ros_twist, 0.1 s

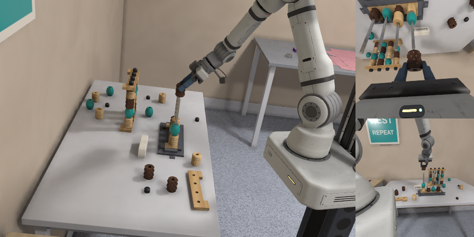R 416 -411 304, 65 -17 -74, 25 97 0, 37. Base. Camera 876 996 916, -28 -84 -46, -96 25 12

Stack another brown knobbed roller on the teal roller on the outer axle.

twist: {linear: {x: -0.010, y: -0.001, z: -0.044}, angular: {x: 0.00, y: 0.00, z: 0.00}}
gripper: {position: 0.000}
cmd_vel: {linear: {x: 0.000, y: 0.000}, angular: {z: 0.00}}
